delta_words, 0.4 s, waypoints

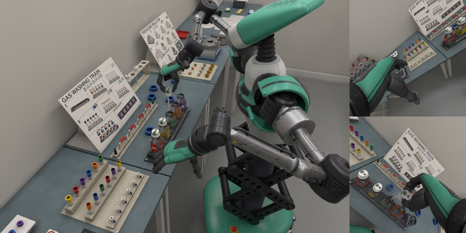R -37 658 1038, 0 100 1, -99 0 16, 23, tips 15 28 124, 24 66 125, 6 66 125, -10 43 56, -22 41 51. L 3 610 533, 1 100 0, 94 -1 -35, 96, tips 15 12 123, 21 -106 124, 4 -106 125, -13 -107 122, -28 -104 102. Base. Camera 908, -1 62 79, 100 2 0

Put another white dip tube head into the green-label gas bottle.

R left 1 down 49 near 2 tipaway 0 close 14t501513497i499493498m500494498r500499500l501500501 L up 1 away 1 B500500500
